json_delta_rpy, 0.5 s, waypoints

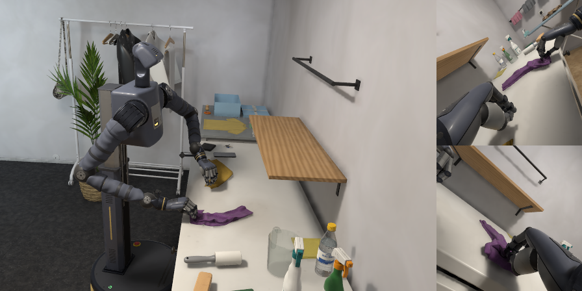R 368 -227 128, 68 12 -73, 71 13 69, 0, tips 13 52 118, 21 57 125, 4 55 122, -13 54 122, -28 56 109. L 381 57 158, 27 -29 -92, -62 68 -39, 0, tips 11 -43 122, 22 -48 125, 3 -51 126, -13 -51 122, -27 -53 109. Base. Camera 683 -1699 1042, -14 93 -35, 98 17 6

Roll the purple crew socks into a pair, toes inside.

{"right": {"position": {"x": 1.0, "y": 2.3, "z": -0.3}, "rotation": {"roll": -3.1, "pitch": 18.4, "yaw": -0.5}, "thumb": {"thumb_x": 2.6, "thumb_y": -1.4, "thumb_z": 1.7}, "index": {"index_x": -1.0, "index_y": -9.4, "index_z": -2.5}, "middle": {"middle_x": -0.4, "middle_y": -1.5, "middle_z": 2.2}, "ring": {"ring_x": 0.0, "ring_y": -3.4, "ring_z": 0.0}, "little": {"little_x": -0.1, "little_y": -3.8, "little_z": 0.0}}, "left": {"position": {"x": 0.1, "y": -0.2, "z": -0.3}, "thumb": {"thumb_x": 0.4, "thumb_y": -0.7, "thumb_z": -0.3}, "index": {"index_x": 0.8, "index_y": -0.6, "index_z": 0.5}, "middle": {"middle_x": 0.3, "middle_y": 2.0, "middle_z": -1.1}, "ring": {"ring_x": 0.0, "ring_y": -0.1, "ring_z": 0.0}}}
